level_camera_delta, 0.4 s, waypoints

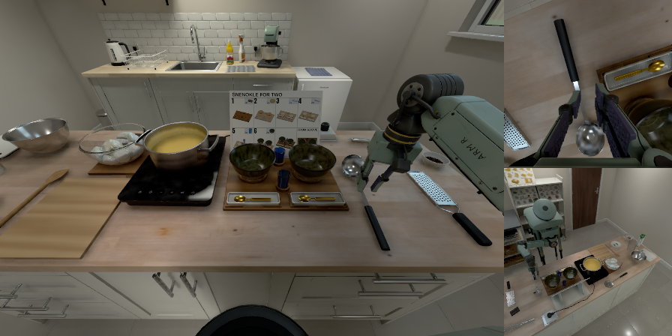R 322 361 360, -2 100 4, -95 -3 32, 24. Base. Head 0 40. Camera 458, 0 64 76, 100 0 0

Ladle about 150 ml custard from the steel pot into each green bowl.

R523511493496475497500
